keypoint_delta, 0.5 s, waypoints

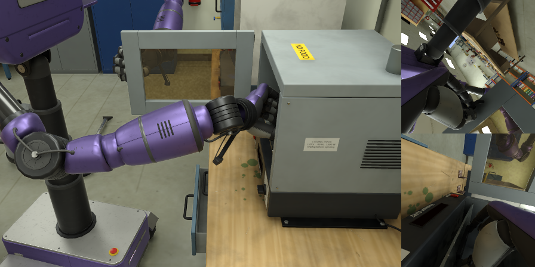R 277 594 977, 87 47 15, -16 -3 99, 63, tips 24 20 218, 27 140 219, 11 79 109, -18 75 98, -39 73 89. L -265 515 1260, 22 -18 -96, 97 -1 22, 0, tips 26 -67 217, 36 -90 218, 7 -93 218, -21 -95 212, -48 -94 191. Camera 772, -1 53 85, 100 1 0

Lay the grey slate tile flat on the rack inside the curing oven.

R502509502498498510505499481t501519499i502482499m500499501r500500500l501499500 L497500501499501499499501499t504476492i499507497m500503498r500504498l500499500
